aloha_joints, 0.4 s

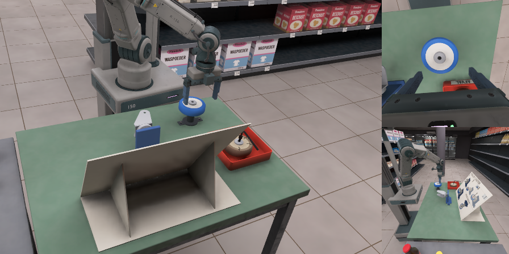R joints -125 -34 -95 121 -39 63 56, 443 73 122, 0 0 -100, 10 99 0, 110. Torso joints 439. Base. Camera 1297 -613 773, -64 50 -58, 55 83 10
[-2.177, -0.600, -1.656, 2.104, -0.688, 1.095, 0.969, 1.00, 0.439, 0.000, 0.000, 0.000]

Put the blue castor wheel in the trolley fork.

[-2.037, -0.554, -1.545, 2.208, -0.650, 1.056, 0.968, 1.00, 0.438, 0.000, 0.000, 0.000]
